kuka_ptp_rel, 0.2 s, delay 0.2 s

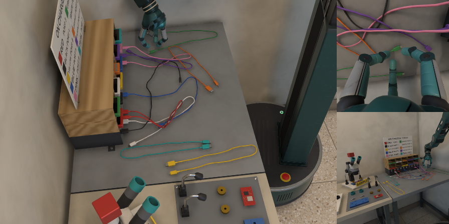R joints 10 41 38 12 -115 17, 524 -57 51, 6 1 -100, 89 -45 5, 25, tips 0 -16 153, 27 16 153, -13 8 152. Torso joints 727. Base. Camera 245 1081 1058, 13 -61 -78, -99 -14 -6

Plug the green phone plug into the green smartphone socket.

PTP_REL {A1 0.09, A2 -0.06, A3 0.12, A4 0.18, A5 -0.14, A6 0.32}
